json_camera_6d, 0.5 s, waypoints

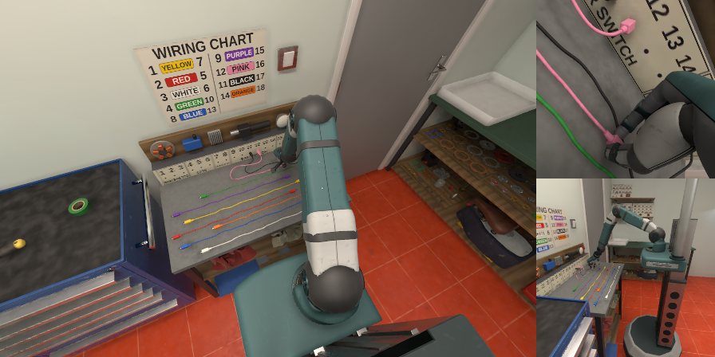R 73 -74 1070, 24 49 84, -41 -73 54, 2, tips 15 34 124, 16 57 126, 6 44 74. Base. Camera 828, 0 -60 -80
{"arm": {"position": [0.073, -0.074, 1.070], "rotation": [-0.878, 0.478, -0.025, -0.413, -0.731, 0.543], "gripper": 0.002, "thumb": [0.015, 0.034, 0.124], "index": [0.016, 0.057, 0.126], "middle": [0.006, 0.044, 0.074]}, "base": [0.000, 0.000, 0.000]}

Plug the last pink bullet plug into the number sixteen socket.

{"arm": {"position": [0.073, -0.086, 1.054], "rotation": [-0.872, 0.489, -0.034, -0.428, -0.725, 0.539], "gripper": 0.000, "thumb": [0.016, 0.043, 0.122], "index": [0.018, 0.049, 0.123], "middle": [0.006, 0.044, 0.068]}, "base": [0.000, 0.000, 0.000]}
